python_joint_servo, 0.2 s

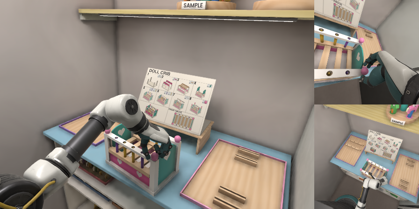R joints 16 16 93 -8 -81 41, 503 -395 178, 0 0 -100, 75 -67 0, 32, tips 15 24 124, 24 70 126, 6 70 125, -10 40 66, -21 39 60. Torso joints 440. Base. Camera 14 -633 601, 83 40 -40, 45 -89 3
arm.servo_j([0.278, 0.287, 1.629, -0.135, -1.409, 0.708])
arm.gripper.move(0.032)
arm.move_thumb(0.015, 0.024, 0.124)
arm.move_index(0.024, 0.070, 0.126)
arm.move_middle(0.006, 0.070, 0.125)
arm.move_ring(-0.010, 0.040, 0.066)
arm.move_little(-0.021, 0.039, 0.060)
torso.move(0.440)
base.move(0.000, 0.000, 0.000)

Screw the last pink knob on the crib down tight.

arm.servo_j([0.278, 0.287, 1.628, -0.136, -1.410, 0.711])
arm.gripper.move(0.024)
arm.move_thumb(0.015, 0.028, 0.124)
arm.move_index(0.024, 0.064, 0.125)
arm.move_middle(0.006, 0.066, 0.125)
arm.move_ring(-0.010, 0.040, 0.067)
